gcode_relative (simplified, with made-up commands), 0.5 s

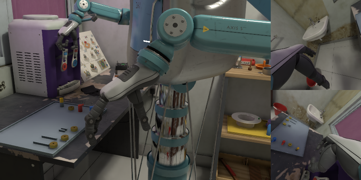R 285 -444 952, -1 0 -100, 92 39 -1, 18, tips 17 24 106, 17 70 108, 6 43 74. L 350 340 921, 0 0 -100, -100 0 0, 96, tips 15 12 123, 21 -106 124, 4 -106 125. Base. Camera 533 788 1163, -41 -86 -31, -90 43 2

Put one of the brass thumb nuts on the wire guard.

T1 G91 G1 X47.7 Y101.1 Z-26.2 A0.0 B-0.3 C13.4 S17.8
